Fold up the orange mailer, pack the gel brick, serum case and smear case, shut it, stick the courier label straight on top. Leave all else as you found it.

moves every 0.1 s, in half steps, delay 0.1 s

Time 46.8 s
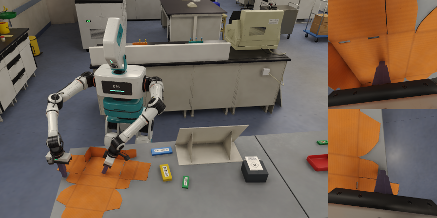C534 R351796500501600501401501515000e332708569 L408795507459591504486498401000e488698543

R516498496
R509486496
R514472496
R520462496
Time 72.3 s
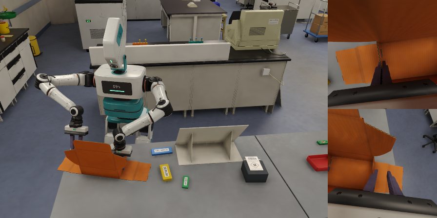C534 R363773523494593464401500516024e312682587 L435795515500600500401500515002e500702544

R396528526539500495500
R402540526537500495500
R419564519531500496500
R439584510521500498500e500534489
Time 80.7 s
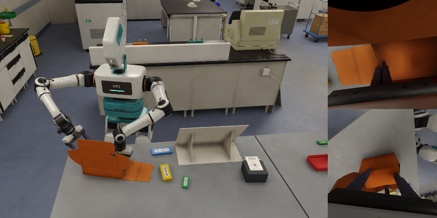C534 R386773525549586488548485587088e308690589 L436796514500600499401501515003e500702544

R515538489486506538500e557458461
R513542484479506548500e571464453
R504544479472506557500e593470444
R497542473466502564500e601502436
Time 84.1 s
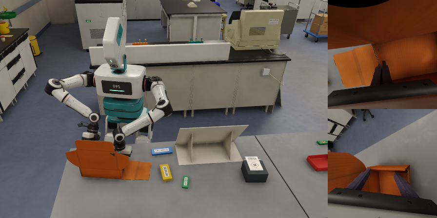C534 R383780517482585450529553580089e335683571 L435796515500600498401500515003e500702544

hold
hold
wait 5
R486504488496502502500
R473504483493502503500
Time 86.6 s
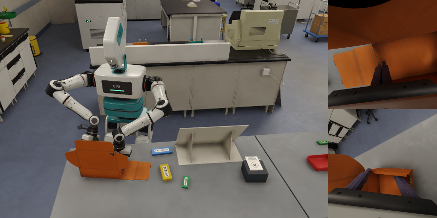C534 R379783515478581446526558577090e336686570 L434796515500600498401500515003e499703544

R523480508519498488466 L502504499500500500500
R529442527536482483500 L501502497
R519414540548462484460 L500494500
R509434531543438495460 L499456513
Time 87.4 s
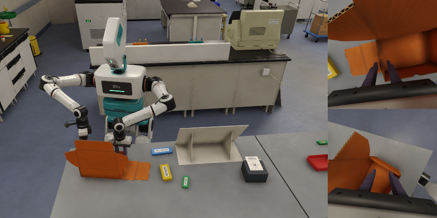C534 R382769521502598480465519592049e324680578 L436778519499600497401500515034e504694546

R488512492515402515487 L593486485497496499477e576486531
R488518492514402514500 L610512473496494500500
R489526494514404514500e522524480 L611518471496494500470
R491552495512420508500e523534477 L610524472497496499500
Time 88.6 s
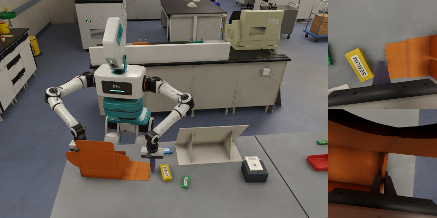C534 R379790519500600500400500509009e330697571 L482795510500600500400500509000e533700559

hold
R500502500
R500506500
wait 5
L498502501
hold
hold
hold
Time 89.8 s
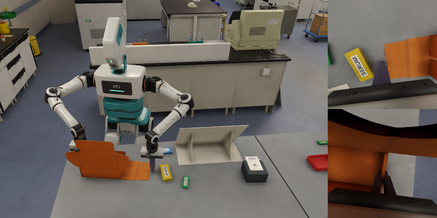C534 R379790519500600500400500509009e330697571 L482795510500600500400500509000e532700559

L495508498
L490516498
L480512500
L475502502
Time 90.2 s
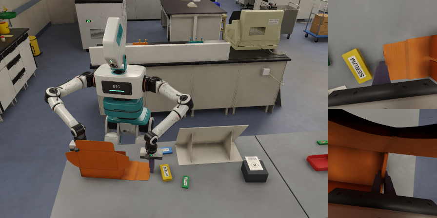C534 R379790519500600500400500509009e330697571 L481797510500600500400500509000e531701558

R500506500 L477492501
L481480501
L479468502
L475460502
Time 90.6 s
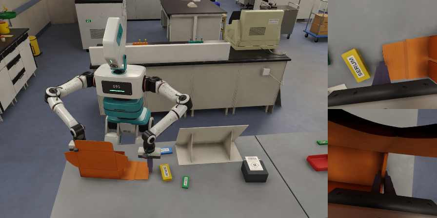C534 R377790519499600500400499509009e330697571 L479794510502600500400502508000e530701557

L467456503
L460458504
L448464504
L440470506
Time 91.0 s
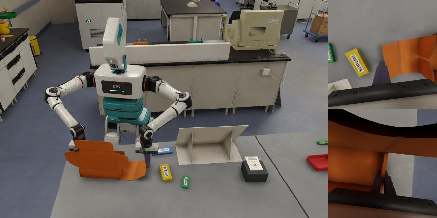C534 R377790519499600500400499509009e330697571 L475785510503600500400503508000e529697557

L431484507
L431500507
L441508505e464498480
L456508503500494504500e472498486
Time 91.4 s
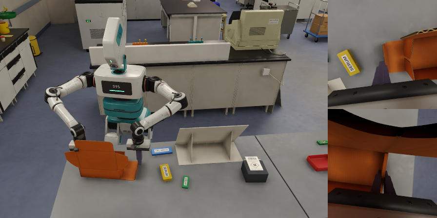C534 R378790519499600500400499509009e330697571 L462781512501600500400501509000e522695553

L509504501500462506500e514500507
L565498499502426510525
L595502499505406513500
L593514500509402516540
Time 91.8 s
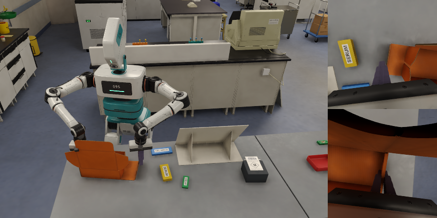C534 R378790519499600500400499509009e330697571 L468781512496600500404496471000e525695555

L567534505512400519540
L538550508515400520540e541522535
L506552510518406518540
L485542511520416516540
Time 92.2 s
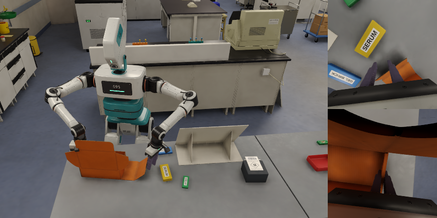C534 R378790519500600500400500509009e330697571 L480789513481598502451492413050e539699565

L485524506513448510529
hold
L500500500500498500500
hold
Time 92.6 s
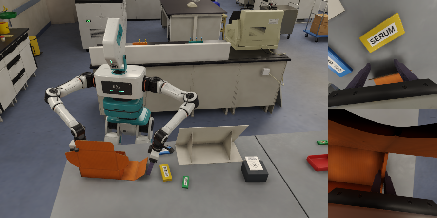C534 R378790519500600500400500509009e330697571 L478794514474597502481497402088e541702566

hold
hold
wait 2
L467506499504490505500
L435510499508480508500
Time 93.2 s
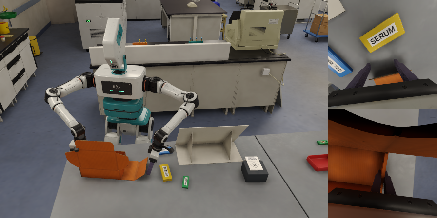C534 R378790519500600500400500509009e330697571 L477794514474597502482497402088e541702567

L421508503506486510500
L426500505504496514500
L448486506502500516500
L467472503501500519500
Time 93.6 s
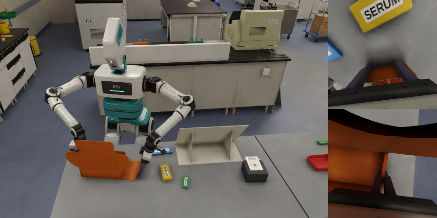C534 R378790519499600500400499509009e330697571 L462795515466594504491501400088e535704561

L467460503501502523500
L460452504501502528500e514498512
L453452507502502530500
L450458506502502525500
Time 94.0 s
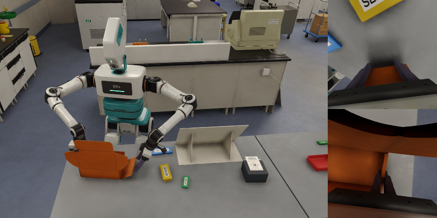C534 R378791519499600500400499509009e330697571 L456785516451587504491500400088e538704564

L471476503502500514500
L490490502
hold
hold
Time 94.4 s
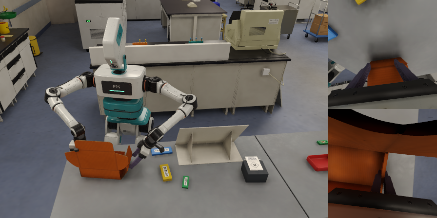C534 R378791519499600500400499509009e330697571 L451781516443582505491500400088e539705565

hold
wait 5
L472474501510488502500
L442448502519474505500
L428454504523464499500
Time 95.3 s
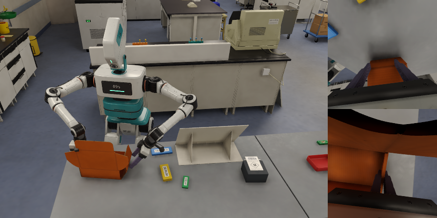C534 R378791519499600500400499509009e330697571 L449779516442582505494503400088e539704564

L432476503523458493500
L449498502514470488500
L468514500503486486500
L480522498494492481500e462470477
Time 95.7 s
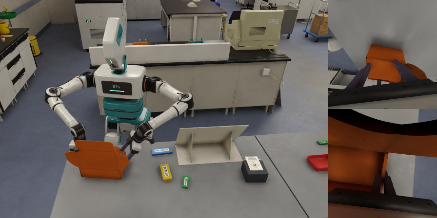C534 R378791519499600500400499509009e330697571 L435773517445584503520517403088e531699558

L484528498487492475500e452462474
L484536494477492466500e438454472
L486542488468492459500e415446468
L492544482458494452500
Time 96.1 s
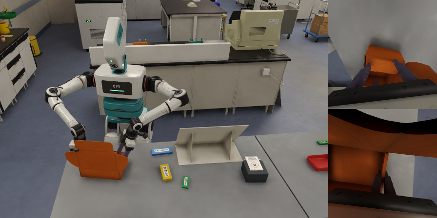C534 R378791519499600500400499510009e330697571 L432775516463592488530500404088e521689553

L497542473452498446500
L503534471454500448500
L507520471463500457500
L518508482478506472500e451512492
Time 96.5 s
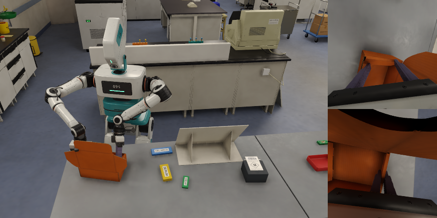C534 R378791519500600500401500510010e330697570 L431780511500589454525455414088e493679547

L528494490491512484500e516508498
L532486498500510494500e538500502
L525484498501506497500
L518486497
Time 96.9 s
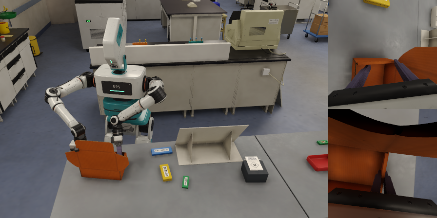C534 R379791519500600500400500510009e330697571 L435780509509583445514444418088e491680547

L516494496
L512512497501500497500
L510530498502500495500
L508534499503500492500e492532490
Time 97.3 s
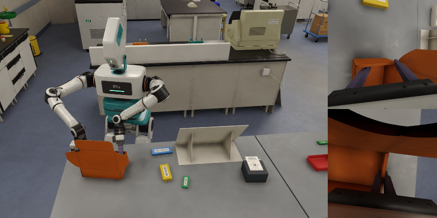C534 R380791519502600500400502509009e330698571 L437779509506583445514445418088e494680547

L508536499502500488500e493544488
L508534499499500487500
L509536501501502487500
L509534501504502490500
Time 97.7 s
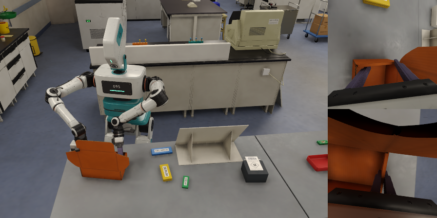C534 R380791519500600500400500510009e331698570 L436783509510582444512443419089e491686545

hold
hold
hold
L492506506512502504500
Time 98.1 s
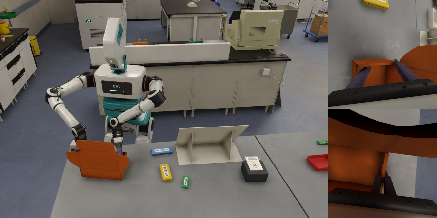C534 R380791519500600500400500510009e331698570 L436783509513581443511441420089e489686545

L476478510520502511470
L477442523532506515500
L494414528541512515460
L519416520540516514460
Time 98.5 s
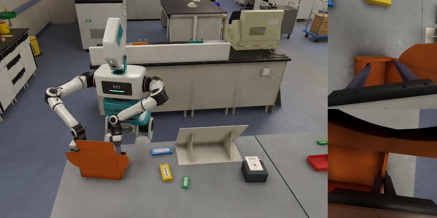C534 R379791519500600500400500509009e330697571 L433777511507588453514453413088e495683546

L542428502534520510460
L565446484526522504460
L581460471516522502472
L584468458512522502500
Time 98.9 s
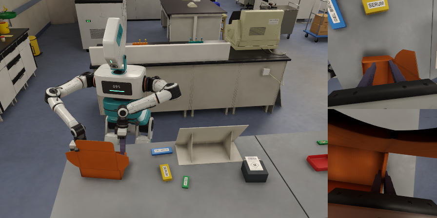C534 R379791519500600500400500509009e330698571 L441761512495597477503477403048e513679553

L576470449510520502500
L548476428502514504500e516506506
L517484406492506508500e487506490
L489490401488502507500
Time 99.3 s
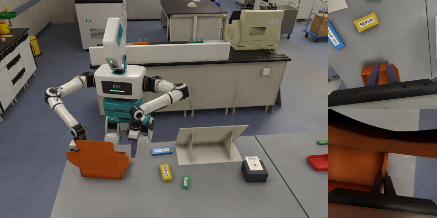C534 R379791519500600500400500509009e330697571 L456755500489598483490482402020e523682557

L472494412490502506500
L459500448495502504500
L454506489501500502500
L471504523
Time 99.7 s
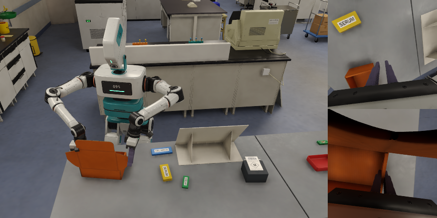C534 R379791519500600500400500509009e330697571 L452753483484596479489477403020e515684551

L490502543502500499525
L495500545508500499500
L486500540516500498540
L474500532521500498500
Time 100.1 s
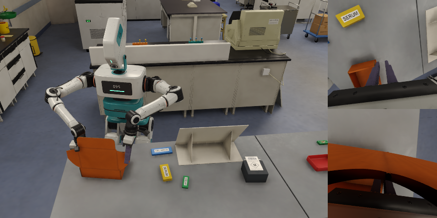C534 R379791519500600500400500509009e330698571 L448754490484597482490480403020e515683552

L467502525523500499532
L458502518523500499500
L451500512521500498500
L448500511513500499500
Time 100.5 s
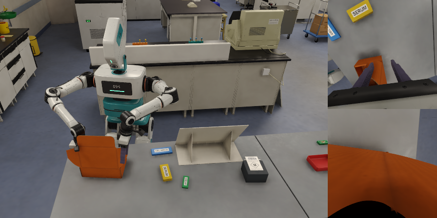C534 R378791519500600500400500508009e330698571 L442754496486599498489496401065e506684548

L451500512504500500482
L456500510e471494497
L458500502499498503466e471492497
L462500496
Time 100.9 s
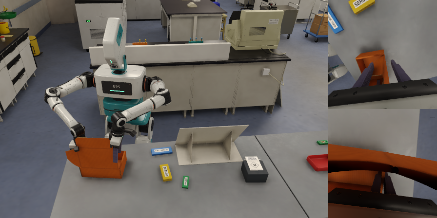C534 R378791519501600500400501508009e330698571 L432754498487599504489502401065e497684546

L466500492501500502460
L474502489501500502470
L480502489500500500483
L488502488
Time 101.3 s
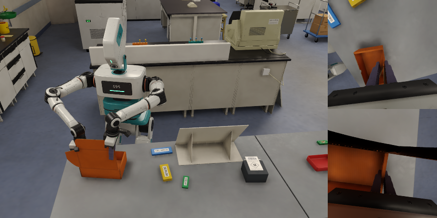C534 R378791519500600500400500509009e330698571 L426754497487599504489502401018e490684545

L492502490
hold
L497504497498500501513
L500504500
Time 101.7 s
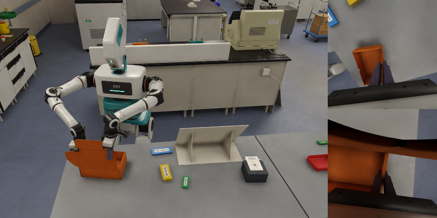C534 R378791519500600500400500510009e330698571 L424753495487599504489502401009e487685545

L503502503500500500536
L513500510
L527496517500500500525
L549494519
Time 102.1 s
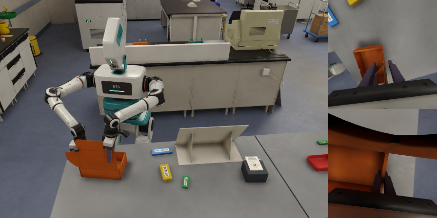C534 R378791519500600500400500510009e330697571 L425754497486599504489502401045e489685545

L566494518500498500508
L576496510
L575498508499506498486
L559510532491534493500
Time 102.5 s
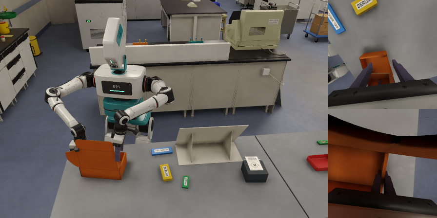C534 R378791519500600500400500509009e330697571 L438752500486599503490501401075e504683548

L543524560481562486471
L533528573477574481500e552488526
L525528570477576481492e542490524
L509532557482578482500e522496512
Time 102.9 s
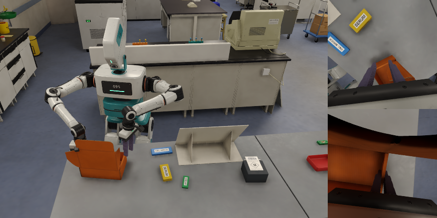C534 R378791519500600500400500509009e330697571 L449756511494600494453492412046e517681553

L491536541484578483500e500502500
L472538522487580484500e480504489
L460542514489580485495
L454550510489578485500
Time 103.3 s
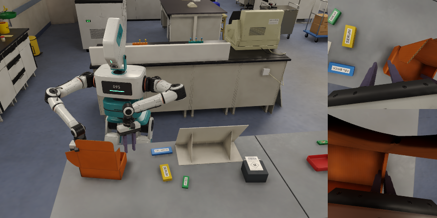C534 R378791519500600500400500509009e330698571 L448764520499598481411491456039e518681554

L456560508489574485500
L470578506492552490500
L484592502497526497500
L494582500e481538486
